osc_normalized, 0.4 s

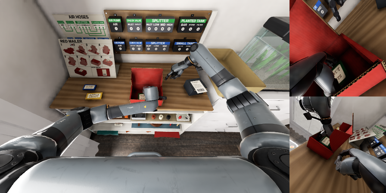R 641 -221 915, -1 0 -100, 9 100 0, 0, tips 35 77 95, 30 110 121, 6 40 65, -13 38 59. L 540 -23 820, 1 15 -99, -100 0 -1, 71, tips 16 -4 124, 28 -91 125, 6 -90 125, -16 -90 121. Base. Head 0 55. Camera 122 0 1423, 57 0 -82, 0 -100 0

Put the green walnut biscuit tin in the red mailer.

[0.000, 0.000, 0.000, 0.000, 0.000, 0.000, 1.00, 0.000, 0.000, 0.000, 0.000, 0.000, 0.000, 0.000, 0.000, 0.000, 0.000, 0.000, 0.000, 0.000, 0.000, 0.000, 0.000, 0.000, 0.000, -0.53, 0.004, 0.089, 0.000, -0.006, -0.032, -0.002, 0.000, -0.045, 0.000, -0.001, -0.034, 0.000, 0.000, 0.000, 0.000, 0.000, 0.000]
